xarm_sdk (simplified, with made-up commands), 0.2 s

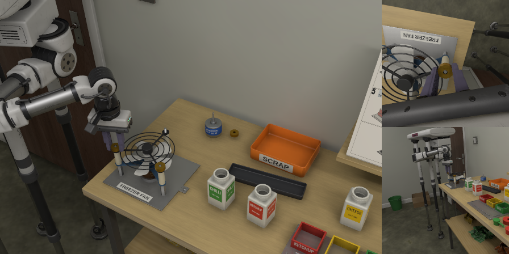R 473 -209 122, 0 0 -100, -100 2 0, 27. Base. Camera 883 -1124 998, -15 75 -64, 99 16 -5
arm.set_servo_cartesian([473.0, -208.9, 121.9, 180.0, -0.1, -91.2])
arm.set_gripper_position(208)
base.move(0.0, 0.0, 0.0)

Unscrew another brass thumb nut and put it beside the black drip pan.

arm.set_servo_cartesian([473.5, -207.9, 121.8, 180.1, 0.1, -61.4])
arm.set_gripper_position(3)
base.move(-0.1, 0.0, 0.0)
